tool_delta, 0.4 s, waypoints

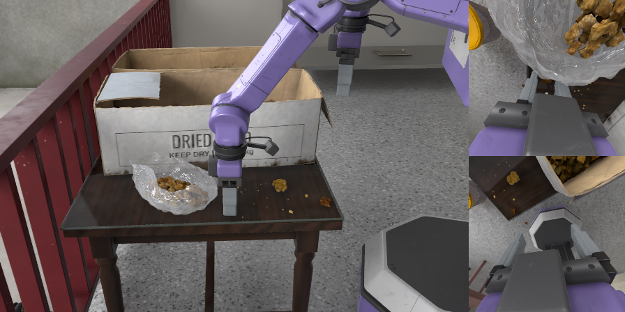R 255 309 980, 0 100 0, 27 0 96, 94. L -12 528 811, -1 100 0, 3 0 100, 37. Camera 1027, 0 45 89, 100 1 0

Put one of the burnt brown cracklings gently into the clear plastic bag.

R500500500 L500500502500500500497
